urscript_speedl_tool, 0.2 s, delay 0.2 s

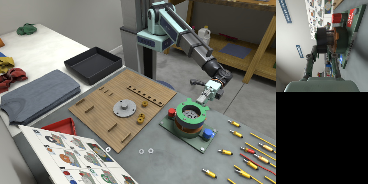R 217 491 443, -68 -3 -73, -2 100 -2, 30. Camera 581, -4 68 74, 100 6 0

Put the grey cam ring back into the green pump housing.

speedl(in_tool([0.002, 0.038, -0.003, 0.00, 0.00, 0.00]), a=5)
rq_move(208)
